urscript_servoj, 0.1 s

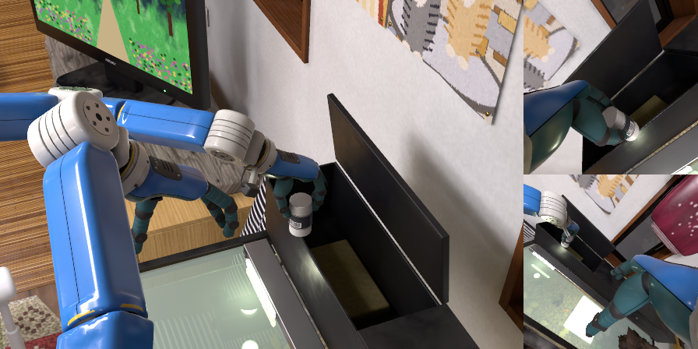R joints 77 71 -35 133 -98 103 -105, 449 -153 497, 0 0 -100, 100 0 0, 96, tips 15 -12 123, 21 106 124, 4 106 125. L joints 59 33 -48 82 30 -71 52, 726 86 256, 13 0 -99, -99 2 -13, 35, tips 15 -16 125, 21 -67 125, 4 -66 125. Torso joints 891. Camera 323 -806 1135, 26 73 -63, 94 -35 -1
servoj([1.3492, 1.2451, -0.6043, 2.3272, -1.7064, 1.8020, -1.8370]) # right
rq_move(0) # right
set_thumb([0.015, -0.012, 0.123]) # right
set_index([0.021, 0.106, 0.124]) # right
set_middle([0.004, 0.106, 0.125]) # right
servoj([1.0305, 0.5741, -0.8340, 1.4262, 0.5285, -1.2421, 0.9046]) # left
rq_move(162) # left
set_thumb([0.015, -0.016, 0.125]) # left
set_index([0.021, -0.067, 0.125]) # left
set_middle([0.004, -0.066, 0.125]) # left
set_torso([0.891])

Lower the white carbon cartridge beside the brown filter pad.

servoj([1.3487, 1.2462, -0.6030, 2.3277, -1.7049, 1.8015, -1.8370]) # right
servoj([1.0896, 0.4820, -0.8378, 1.1487, 0.5345, -1.1002, 0.8186]) # left
rq_move(201) # left
set_thumb([0.016, -0.034, 0.121]) # left
set_index([0.020, -0.056, 0.123]) # left
set_middle([0.004, -0.060, 0.123]) # left
